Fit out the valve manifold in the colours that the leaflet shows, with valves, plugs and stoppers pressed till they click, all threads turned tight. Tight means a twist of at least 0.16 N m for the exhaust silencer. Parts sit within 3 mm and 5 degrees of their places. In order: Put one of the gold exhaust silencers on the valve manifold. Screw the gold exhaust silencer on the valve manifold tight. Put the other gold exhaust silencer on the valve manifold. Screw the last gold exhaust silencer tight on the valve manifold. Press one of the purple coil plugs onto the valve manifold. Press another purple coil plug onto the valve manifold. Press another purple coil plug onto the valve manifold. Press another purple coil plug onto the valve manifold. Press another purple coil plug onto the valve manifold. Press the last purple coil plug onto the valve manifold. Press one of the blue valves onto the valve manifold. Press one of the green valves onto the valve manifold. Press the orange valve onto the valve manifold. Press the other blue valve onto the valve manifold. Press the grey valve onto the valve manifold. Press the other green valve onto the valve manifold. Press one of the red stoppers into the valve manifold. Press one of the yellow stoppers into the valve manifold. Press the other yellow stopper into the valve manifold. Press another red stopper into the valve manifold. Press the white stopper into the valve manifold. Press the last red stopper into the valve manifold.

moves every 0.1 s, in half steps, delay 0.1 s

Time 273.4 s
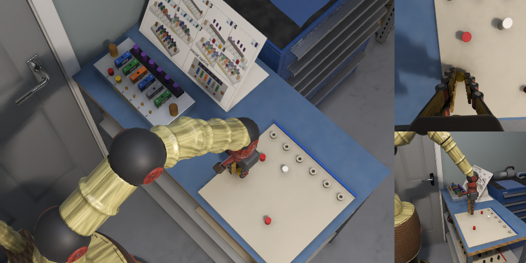C566 R522903395500600500567500426017e465756351

hold
hold
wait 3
R501498499
hold
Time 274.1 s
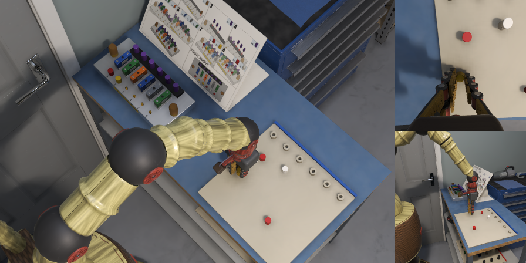C566 R521903395500600500567500426016e465756351

hold
hold
R499478499
R496458502
R479438513
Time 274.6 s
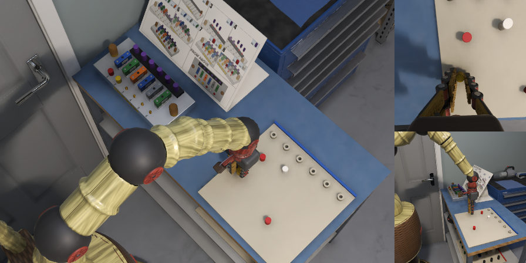C566 R522901396500600501567500426016e463754350

R457434528
R436440547
R422456559499500501500
R415468566
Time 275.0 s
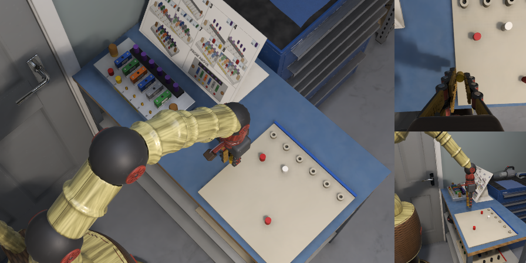C566 R512889403501600500567500426016e452748350

R414474567
R413480566
R411482564
R411482567
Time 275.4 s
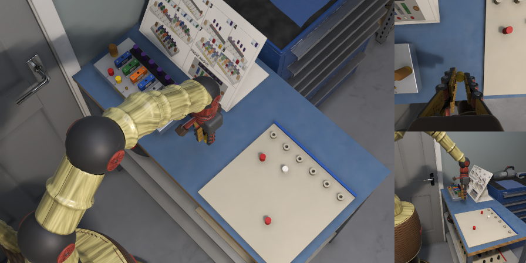C566 R496884416501600499567499426016e445746354

R413482569
R411484567
R411486567
R411486567
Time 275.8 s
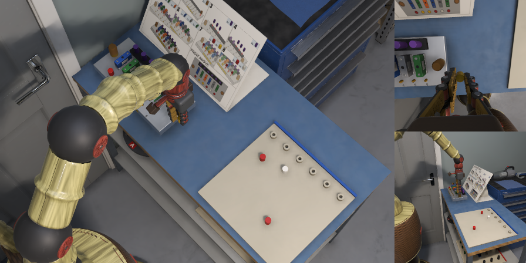C566 R477881431501600499567499426016e437746359

R411488567
R411492567
R413494569
R411498567
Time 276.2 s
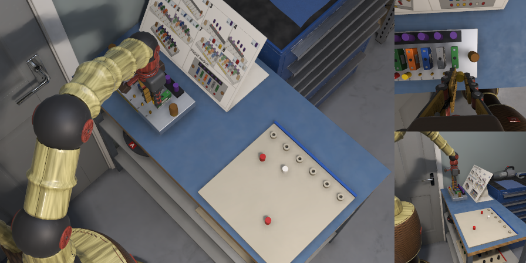C566 R458879446501600499567499426016e430747366

R413506566
R425524556
R442540544
R467546526
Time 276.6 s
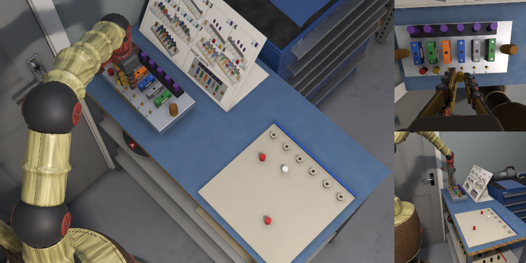C566 R439883461501600499567499426016e422754377

R486544509
R499532499
R501518496
R500506497
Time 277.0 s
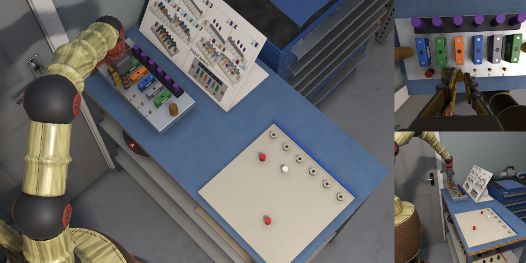C566 R436892464500600500567500426016e422758381

hold
hold
hold
hold
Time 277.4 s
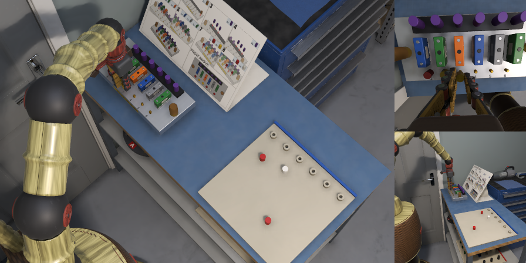C566 R436892464500600500567500426016e422758381

hold
hold
R501494496
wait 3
R500502497
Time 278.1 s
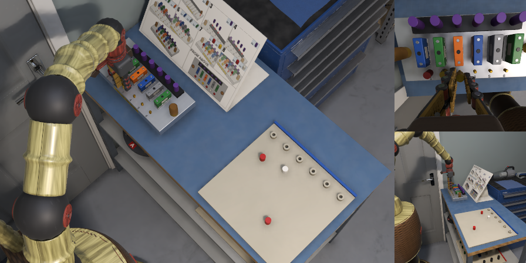C566 R436892464500600500567500426016e422758381

R501506499
R503508500
R503506500
R501510499
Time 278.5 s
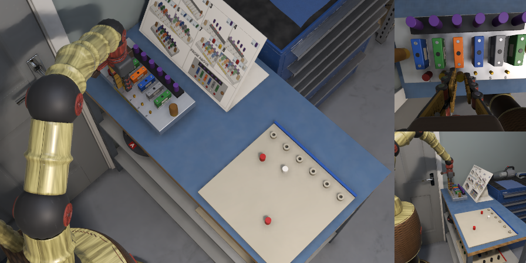C566 R436894464500600500567500426016e422759382

R498512496
R498518496
R500518497
R500522497
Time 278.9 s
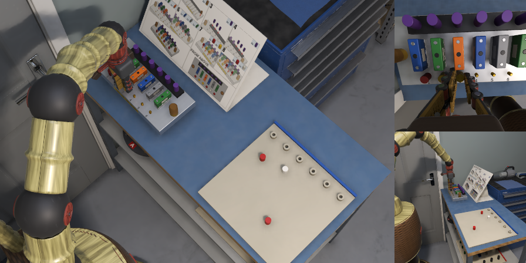C566 R436896464500600500567500426016e422760383

R500526497
R500526497
R498522496
R498512496
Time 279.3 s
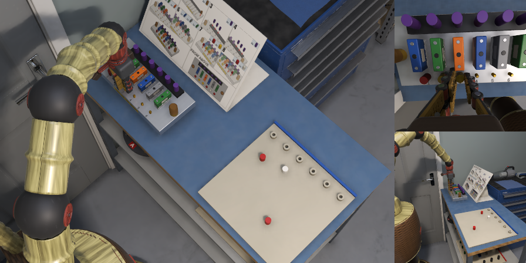C566 R436897464500600500567500426016e423761384

R498504496
R498496496
R498490496
hold
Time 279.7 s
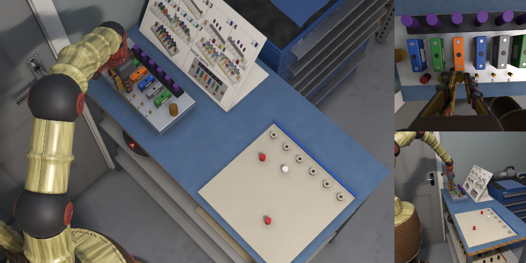C566 R436897464500600500567499426016e423760383

hold
R498488496501500501510
hold
hold
